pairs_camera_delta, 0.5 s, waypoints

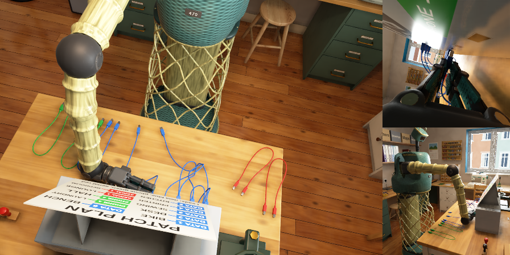R -158 234 1102, 93 36 -8, -12 49 86, 11. Base. Camera 1146, 12 -49 -86

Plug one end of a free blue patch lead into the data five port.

position x=-2 y=+10 z=-5 grip=-11 | base forward=+0 left=+0 turn_left=+0.0
